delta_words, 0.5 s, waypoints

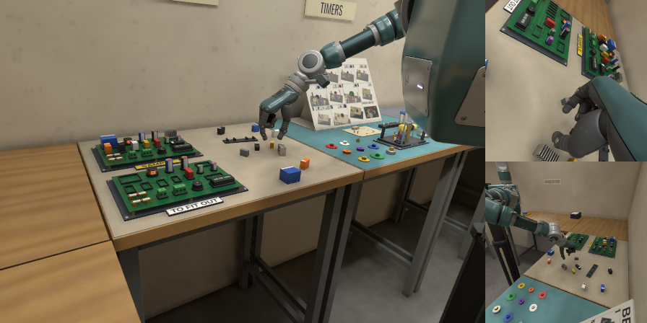R 101 261 849, -1 100 0, -95 -1 -30, 18, tips 15 24 124, 15 70 125, 6 43 74, -10 41 66, -21 39 59. Base. Camera 1178, 2 38 93, 100 -5 0

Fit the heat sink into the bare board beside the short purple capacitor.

R right 33 down 28 away 24 cw 1 open 1t500500500i500500500m500500500r500499500l500500501 B500500500
